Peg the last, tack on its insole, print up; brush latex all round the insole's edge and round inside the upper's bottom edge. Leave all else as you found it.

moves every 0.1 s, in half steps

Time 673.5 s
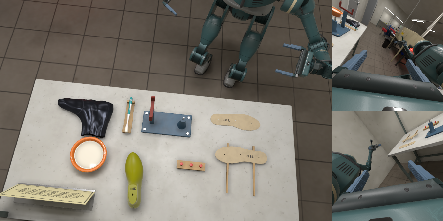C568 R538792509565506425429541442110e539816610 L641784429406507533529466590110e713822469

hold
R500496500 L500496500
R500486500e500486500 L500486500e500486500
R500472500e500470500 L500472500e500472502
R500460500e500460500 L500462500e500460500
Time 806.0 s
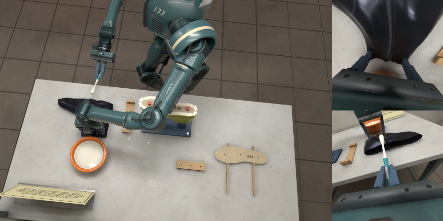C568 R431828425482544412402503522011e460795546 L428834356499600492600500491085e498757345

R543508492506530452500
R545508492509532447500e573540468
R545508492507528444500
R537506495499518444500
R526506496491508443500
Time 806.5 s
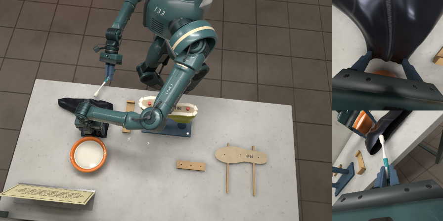C568 R443830424489556418424548543011e476804540 L428834356499600492600500491085e498757345

R518504498485502442500
R512500497479498442500
R506494497481500440500
R502488496487502441500
R503486492493502447500
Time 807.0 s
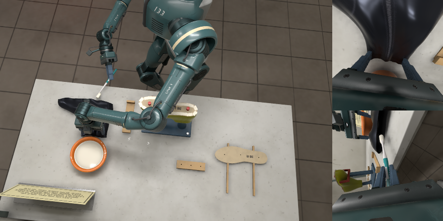C568 R445829423516541410463587533011e468801541 L428834356499600492600500491085e498757345

R503486486496502453500
R506490476497502470500
R511498471497502488500
R515500469498500496500
R517500471498500498500
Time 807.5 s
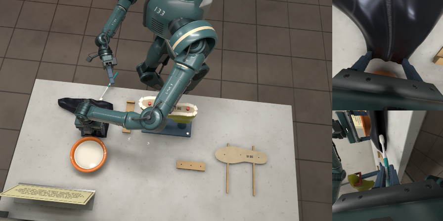C568 R448827416523535409481593531011e468803535 L428834356499600492600500491085e498757345

R524502478
R529504485
R529504489500498500500
R529504491
R525504492
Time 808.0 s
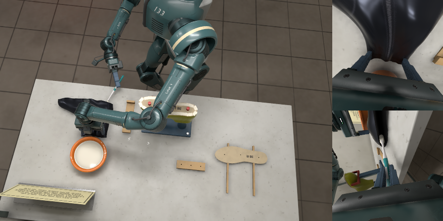C568 R456828413524535409481593531011e470805532 L428834356499600492600500491085e498757345

R521502494498500496500
R516498495491502483500
R512492497485506469500
R504484496480508456500
R498480498477510448500
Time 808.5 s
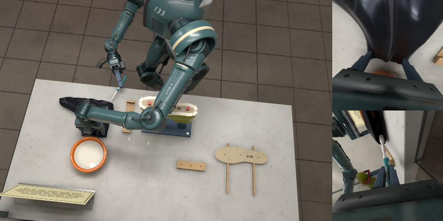C568 R458825412526513404514598517011e479807531 L428835356499600492600500490085e498757345

R488482501477512446500
R480484502478512450500e544510476
R472486504481510460500
R467490505487508471500
R463494505491506483500
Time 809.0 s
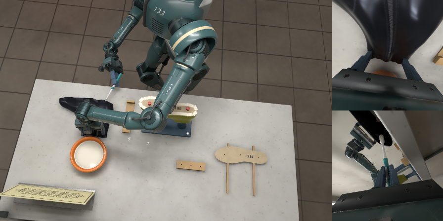C568 R452822413518491402546589500011e485809526 L428835356499600492600500490085e498757345

R462496503495504492500
R464498501499504494500
R464498501499504494500
R464498503497504494500
R462496503496502496500
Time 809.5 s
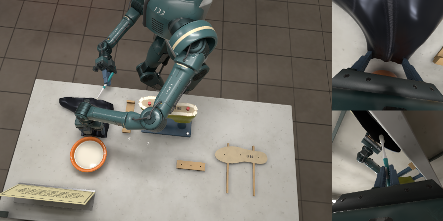C568 R441821414514487402551586496011e481809523 L428835356499600492600500490085e498757345

R462498501498502496500
R464498501499504494500
R464500501497504494500
R464502503496502496500
R464502503496502496500
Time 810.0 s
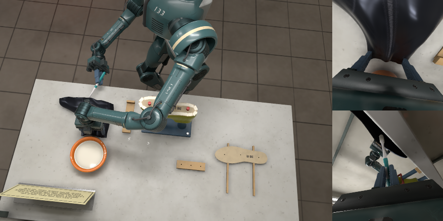C568 R430821414511483402555583492011e475808519 L428835356499600492600500490085e498757345

R466504501499504494500
R480502498
R494500499
hold
hold
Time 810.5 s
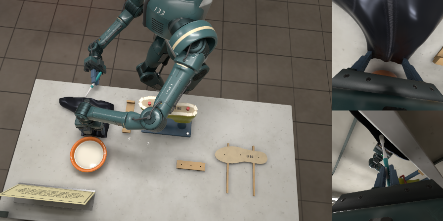C568 R428821414510483402557582491011e474808518 L428835356499600492600500490085e498757345

hold
hold
R484502501498500498500
R470504501496500496500
R462504501496502496500
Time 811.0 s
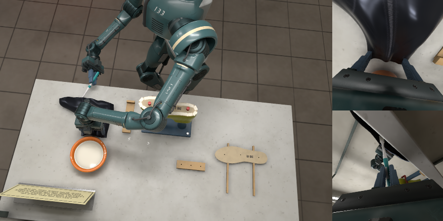C568 R423822415509481402558581490011e472808517 L428835356499600492600500490085e498757345

R462502501496504496500
R464502501497504494500
R464502501
R462500501498504496500
R462500501497504494500
